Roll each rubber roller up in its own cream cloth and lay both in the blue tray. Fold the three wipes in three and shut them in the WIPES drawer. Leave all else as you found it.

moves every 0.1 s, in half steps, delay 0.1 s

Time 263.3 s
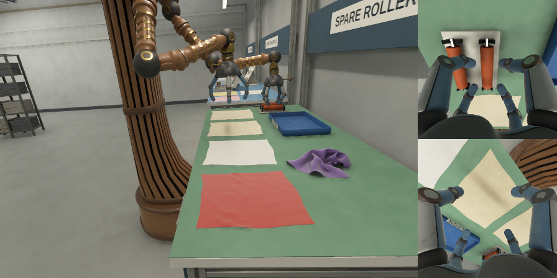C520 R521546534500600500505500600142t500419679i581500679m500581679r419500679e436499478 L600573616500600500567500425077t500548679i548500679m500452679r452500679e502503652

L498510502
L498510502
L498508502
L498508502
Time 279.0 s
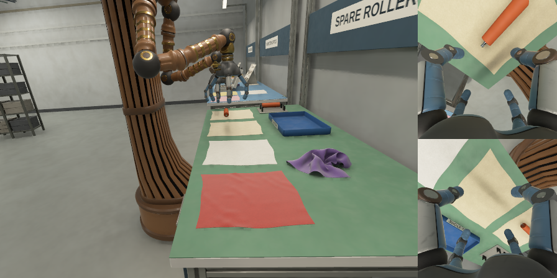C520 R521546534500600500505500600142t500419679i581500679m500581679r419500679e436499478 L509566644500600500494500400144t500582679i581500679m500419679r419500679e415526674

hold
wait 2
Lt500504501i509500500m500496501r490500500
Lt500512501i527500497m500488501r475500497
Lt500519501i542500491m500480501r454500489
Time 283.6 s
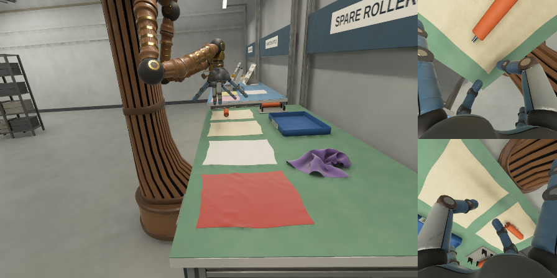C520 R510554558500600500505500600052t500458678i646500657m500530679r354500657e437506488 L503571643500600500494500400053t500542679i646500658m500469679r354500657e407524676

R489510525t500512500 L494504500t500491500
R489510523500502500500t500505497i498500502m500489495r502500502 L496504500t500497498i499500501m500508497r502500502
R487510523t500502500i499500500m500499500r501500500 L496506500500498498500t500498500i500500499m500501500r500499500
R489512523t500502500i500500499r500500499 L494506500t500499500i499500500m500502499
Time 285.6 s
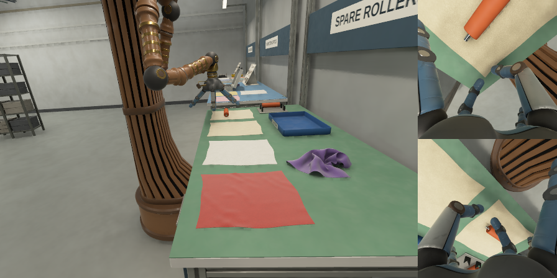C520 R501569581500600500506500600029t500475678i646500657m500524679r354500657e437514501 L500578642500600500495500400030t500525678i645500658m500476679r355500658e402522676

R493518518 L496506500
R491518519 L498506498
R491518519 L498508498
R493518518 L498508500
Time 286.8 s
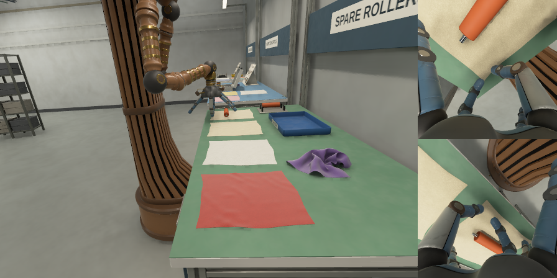C520 R497581591500600500506500600029t500475678i646500657m500524679r354500657e434519510 L499582641500600500495500400030t500525678i645500658m500476679r354500658e401522676

R496508508
R496506506 L498502500
R496506506
L498502500
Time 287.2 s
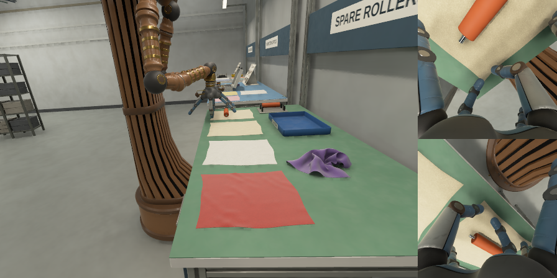C520 R497583593500600500506500600029t500475678i646500657m500524679r354500657e434519511 L499583641500600500495500400030t500525678i645500658m500476679r354500658e401522676

hold
hold
L498498502
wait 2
R500500500
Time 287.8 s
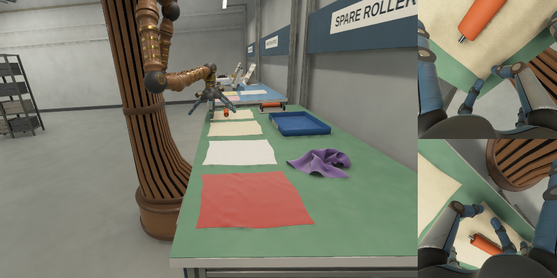C520 R496583593500600500506500600029t500475678i646500657m500524679r354500657e434519511 L499583641500600500494500400030t500525678i645500658m500476679r354500658e401522676

R500500498
hold
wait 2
L498500500
R498502500 L498502500
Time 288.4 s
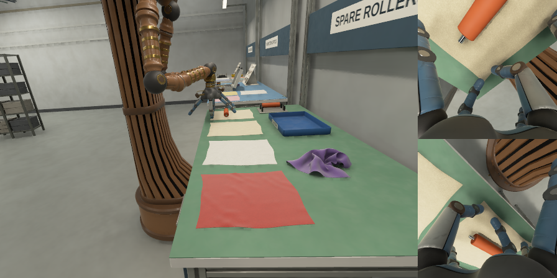C520 R497583593500600500506500600029t500475678i646500657m500524679r354500657e434519511 L499583641500600500495500400030t500525678i645500658m500476679r354500658e401522676

R498504500 L498504500
R498504502 L498504500
R498504502 L498504502
R498504500
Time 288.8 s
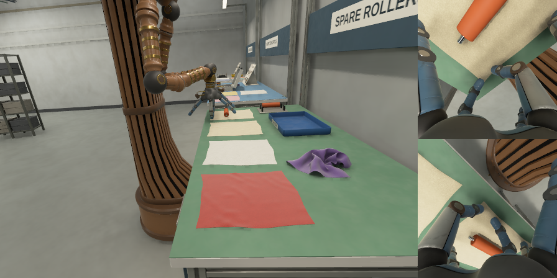C520 R497584593500600500506500600029t500475678i646500657m500524679r354500657e434519511 L499584641500600500494500400030t500525678i645500658m500476679r354500658e401522676

R498504500 L498502500
L498504500
R498502500 L500506500
R498504500
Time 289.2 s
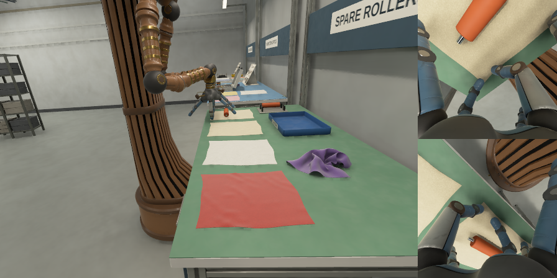C520 R497585593500600500506500600029t500475678i646500657m500524679r354500657e433519511 L499585641500600500495500400030t500525678i645500658m500476679r354500658e401522676

L498504500
R498502502 L498504502
R498504502 L498506502
hold
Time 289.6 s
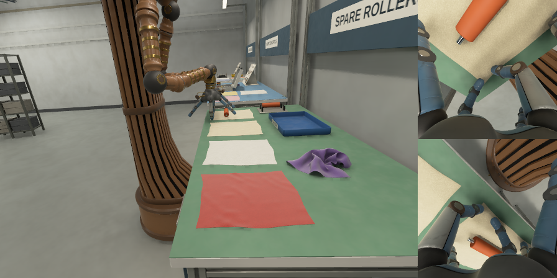C520 R497586593500600500506500600029t500475679i646500657m500524679r354500657e433519511 L499586641500600500495500400030t500525678i645500658m500476679r354500658e401522676

Rm500499500 L498504500
R498502504t500506497i497500503m500491496r503500503 L498504498t500493497i499500501m500510495r503500502
Rt500514493i493500506m500479489r507500506 L498506496t500485492i496500504m500522488r508500506
R498502506t500522487i493500506m500469480r507500506 L498504496t500477486i492500506m500533478
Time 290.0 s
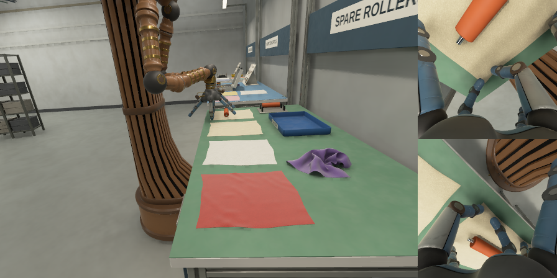C520 R496586593500600500506500600022t500478677i645500658m500520677r355500658e433519511 L499586641500600500495500400023t500522677i645500659m500480677r356500659e401522676

R498500506t500520488i492500506m500472480r508500506 L498500498t500481488i491500507m500527481r508500506
Ri492500506m500483488r508500506 L498498496t500489494i492500506m500515490r508500506
R498500504t500491508i507500494m500514511r493500494 Lt500510508i508500493m500485512r492500494
Rt500491508 L498498496t500508508
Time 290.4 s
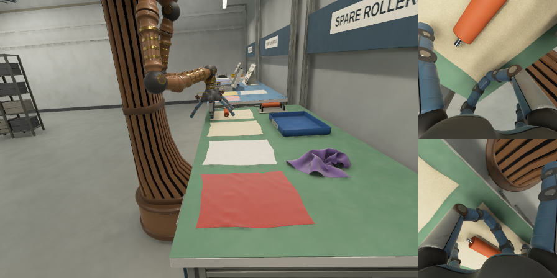C520 R497586594500600500506500600000t500490671i636500666m500504668r364500666e434520512 L499587640500600500495500400000t500510672i635500666m500497667r366500666e401522676

R500498504t500496506m500512510 L498498496t500501506m500487511
R500498504t500503503m500503504 L498500496m500497504
R498502504t500507502m500498502 L498502496t500493502m500501502
R498504506t500503500m500497501 L498506498t500492501m500503501
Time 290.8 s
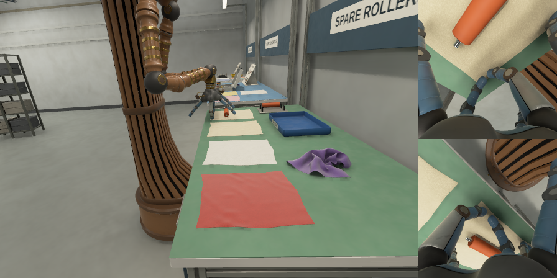C520 R497586595500600500506500600009t500486679i645500658m500515678r355500658e434520512 L499586639500600500494500400007t500511678i646500657m500485678r355500658e402522676

Rm500495500 L498506498m500499500
Rm500494500 Lm500503499
R498504504500500500500m500494500 L498506500t500489493i497500503m500519490r503500503
R500502500t500502499m500498499 Lt500480485i494500505m500532479r508500506
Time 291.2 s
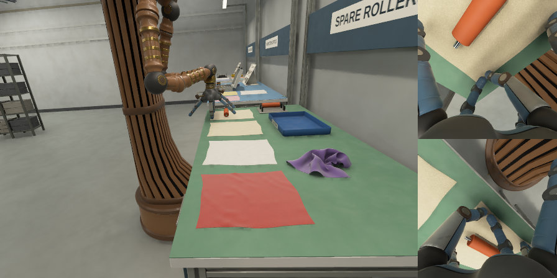C520 R497586596500600500506500600004t500487679i646500658m500511679r354500658e434520513 L499586638500600500494500400003t500505680i646500657m500483679r354500658e402522676

Rt500512494i496500503m500485490r503500503 L498502500t500476481i492500506m500537473
R498504496t500521487i492500506m500472478r508500506 L498502502i492500506r508500506
Rt500525483i492500506m500466472 Li492500506m500534474r508500506
Ri492500506r508500506 Li492500505r508500505
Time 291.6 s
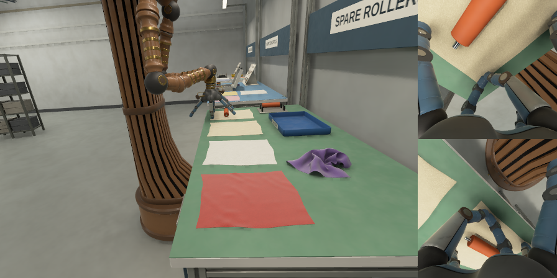C520 R497586595500600500506500600000t500492677i640500662m500505677r359500662e434520513 L499586638500600500494500400000t500503677i637500664m500490677r363500665e402522676

Ri492500506r508500506 Li492500505r508500505
Ri492500505r508500505 Li492500505r508500505
Ri492500505r508500505 Li493500504r508500505
R498496500i492500505r508500505 L498498502i493500504r509500505
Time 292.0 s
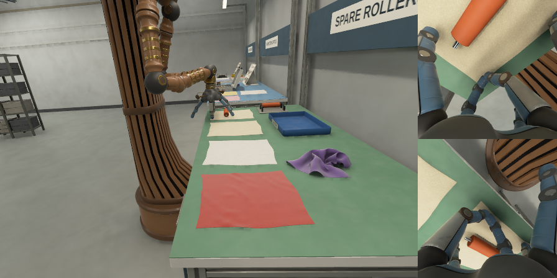C520 R497586595500600500506500600000t500492677i631500668m500505676r369500669e434520513 L499586638500600500494500400000t500503677i628500670m500490677r373500671e402522676

R498492500i492500505r508500505 L498494502502502500500i493500504r509500504
R498488500t500519486i496500502m500471477r504500502 L500490500t500481486i498500502m500529478r503500502
R500488500t500505494i508500495m500489490r492500495 L502490500t500501495i509500495m500509491r489500494
R500492498t500489501i519500487m500511500r482500488 Lt500519501i516500490m500484500r480500488
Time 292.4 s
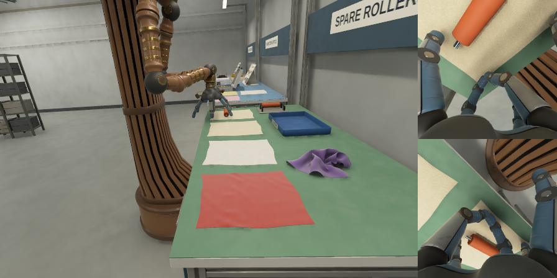C520 R497585595500600500506500600000t500492677i623500673m500505676r376500673e434520513 L499585638500600501494501400000t500503677i622500674m500490677r381500675e402522676

R500496498t500485502i520500487m500520503r481500487 Lt500529502i516500489m500475502r479500486
R500498496t500485503i514500489m500519504r487500490 Lt500527505i514500490m500475505r484500488
Rr493500494 Lt500516501i510500493r490500492
R498500498 Li507500495
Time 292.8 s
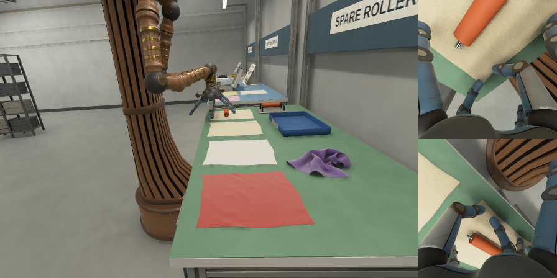C520 R497584595500600500506500600025t500477678i644500659m500522678r357500660e434520513 L499585638500600501494501400044t500532679i641500662m500469678r358500661e402523676

R498500496 Lt500501499i503500497
Ri501500500 Li501500499
R498498498 Li501500499
R498498498 Li504500496
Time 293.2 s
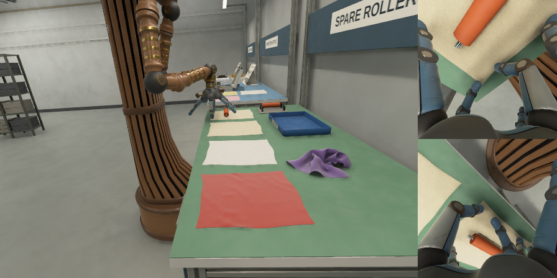C520 R497584594500600500506500600030t500475679i647500657m500525679r354500658e433520512 L499585638500600501494501400050t500535679i643500660m500466679r355500658e402523676

R498500496 Li504500496
R498500496 Li503500497
Li504500496
R498498498 Li504500496
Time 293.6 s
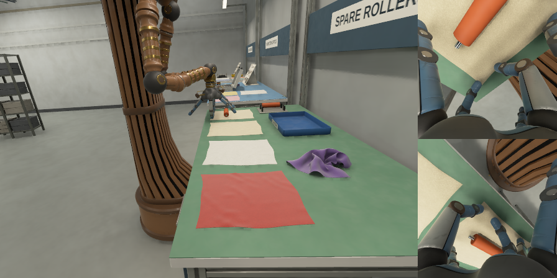C520 R497584593500600500506500600030t500475679i646500657m500525679r354500658e433519511 L499585638500600501494501400050t500535679i643500660m500466679r355500658e402523676

R498500498
R498500496
Li503500498
R498498498
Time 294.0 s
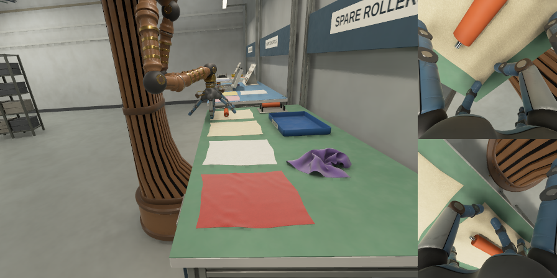C520 R497584592500600500506500600030t500475679i646500657m500525679r354500658e433519511 L499585638500600501494501400050t500535679i643500660m500466679r355500658e402523676

hold
hold
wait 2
L498502502
L498506502
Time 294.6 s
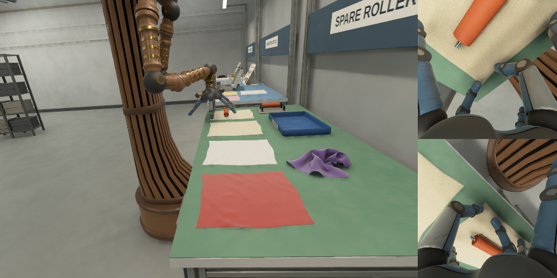C520 R497584592500600500506500600030t500475679i646500657m500525679r354500658e433519511 L499585638500600501494501400050t500535679i646500658m500466679r355500658e402523676

L498506500
L498506500
L500506500
L498506502
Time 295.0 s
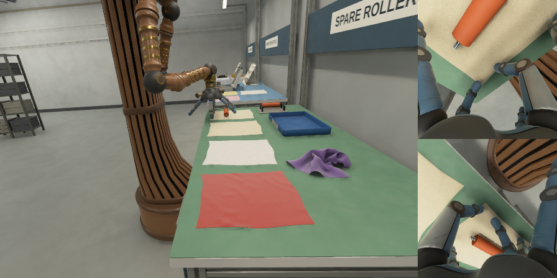C520 R497584592500600500506500600030t500475679i646500657m500525679r354500658e433519511 L499586638500600501494501400049t500534678i646500657m500465679r355500658e402522676

Lt500501501
hold
hold
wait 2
L498504500t500502501
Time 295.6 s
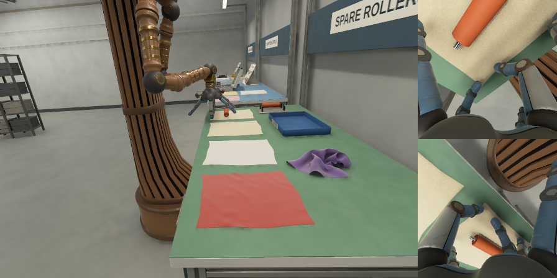C520 R497584592500600500506500600030t500475679i646500657m500525679r354500658e433519511 L499586638500600500494500400049t500534679i646500657m500465679r355500658e402522676

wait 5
Lm501500501
hold
Lt500503502
hold
hold
Lt500503501
Lm501500500
Lt500498500m500504499
Lt500494498i496500503m500508497r503500503
Lt500491497i492500506m500513495r508500506
Lt500491496i492500506m500513495
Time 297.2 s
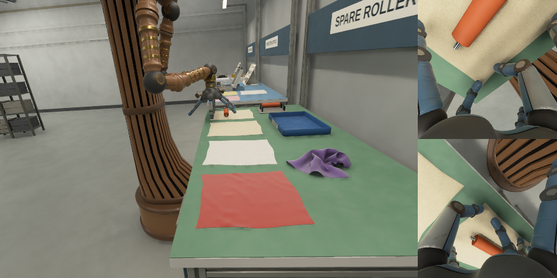C520 R497584592500600500506500600030t500475679i646500657m500525679r354500658e433519511 L499586638500600500493500400043t500532678i644500659m500470678r356500659e402523676

L498504502t500489495i492500506m500513494r508500506
L498502500t500493497i492500506m500508496r508500506
L498502498t500507504i508500494m500491505r491500493
L500502498t500506503i508500494m500493504r492500494
